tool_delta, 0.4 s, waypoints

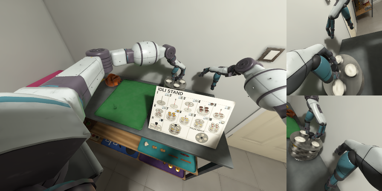R 501 435 626, -6 98 21, -27 -21 94, 119, tips 21 -14 152, 30 130 154, 6 130 154. L 286 455 702, 0 100 1, -96 0 -27, 25, tips 23 -35 153, 34 -81 155, 9 -80 154. Base. Head 42 43. Camera 630, 0 69 73, 100 0 0

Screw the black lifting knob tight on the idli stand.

R500500500500500500500t500500500i500500500m500500500 L497500498501500568486t498489497i499507498m500504498 B500500500 E497497
